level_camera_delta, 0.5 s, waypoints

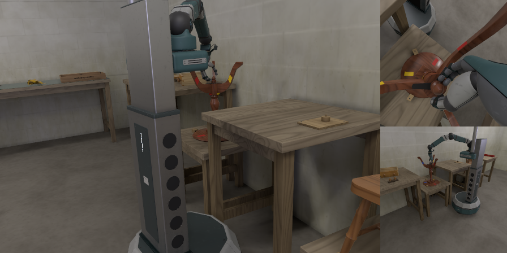R 134 200 1956, 57 80 19, -76 60 -25, 38, tips 15 20 124, 24 74 125, 7 74 125. Base. Camera 1154, -2 26 97, 100 6 0

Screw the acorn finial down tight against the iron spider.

R502500498500408500501t500501500i500500500m500500500 B500500500
